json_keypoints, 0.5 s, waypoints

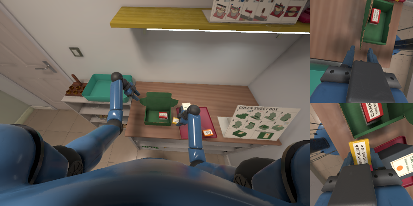R 446 -166 958, 8 24 -97, 98 -20 3, 51. L 591 168 1072, -1 -49 -87, -100 0 1, 40. Base. Camera 102 4 1735, 55 3 -83, 5 -100 0
{"right": {"points": [436.7, -194.7, 1073.9, 411.3, -159.2, 956.6, 481.0, -173.1, 958.8]}, "left": {"points": [592.1, 226.7, 1176.6, 560.9, 167.7, 1072.4, 621.1, 167.6, 1071.8]}, "base": [0.0, 0.0, 0.000]}

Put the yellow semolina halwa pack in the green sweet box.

{"right": {"points": [515.9, -5.0, 1080.9, 483.1, 18.8, 962.9, 552.0, 17.7, 963.6]}, "left": {"points": [591.3, 226.8, 1176.9, 560.2, 167.8, 1072.7, 620.4, 167.7, 1072.2]}, "base": [-0.2, 0.0, 0.000]}
